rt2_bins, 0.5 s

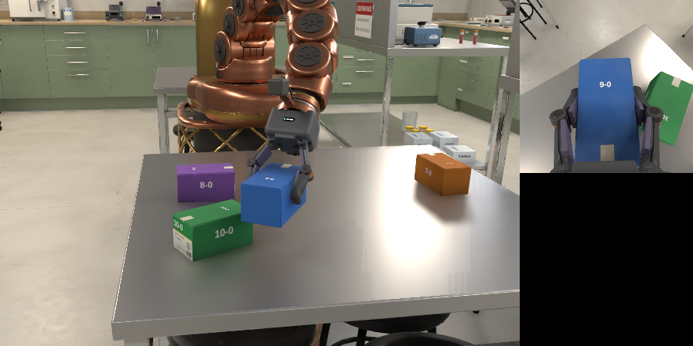R 839 -57 109, 63 -39 -67, -53 -85 -1, 61. Camera 1563 -190 376, -94 15 -31, 15 99 1

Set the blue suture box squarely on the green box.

0 115 116 136 128 127 58 98
